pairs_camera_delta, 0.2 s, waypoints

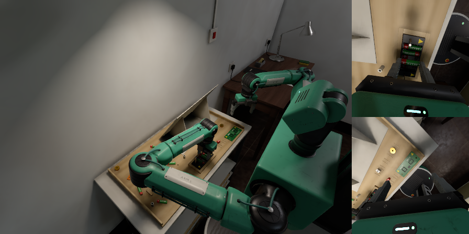R 390 -30 1081, 0 76 65, 99 -10 11, 110. L 153 208 1005, 0 76 65, 75 43 -50, 48. Camera 882, -1 -76 -65

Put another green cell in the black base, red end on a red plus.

R: position x=+0 y=+0 z=+0 | L: position x=+0 y=+2 z=+1 rotation rx=+0.0 ry=+0.1 rz=+0.1 grip=-5
